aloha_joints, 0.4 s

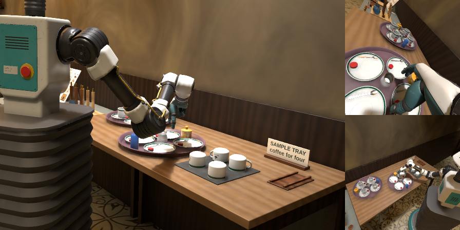R joints 23 29 98 46 -82 -12, 529 -330 912, -3 10 -99, 94 35 1, 88, tips 15 -5 124, 24 98 126, 6 98 125, -10 40 66, -21 39 60. Torso joints 369. Base. Camera -1077 -762 1320, 94 25 -22, 27 -96 5
[0.393, 0.512, 1.702, 0.797, -1.436, -0.202, 0.92, 0.015, -0.005, 0.124, 0.024, 0.098, 0.126, 0.006, 0.098, 0.125, -0.010, 0.040, 0.066, -0.021, 0.039, 0.060, 0.369, 0.000, 0.000, 0.000]

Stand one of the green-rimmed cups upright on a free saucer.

[0.313, 0.560, 1.761, 0.684, -1.352, 0.134, 0.92, 0.015, -0.005, 0.124, 0.024, 0.098, 0.125, 0.006, 0.098, 0.125, -0.010, 0.040, 0.066, -0.022, 0.039, 0.060, 0.369, 0.000, 0.000, 0.000]
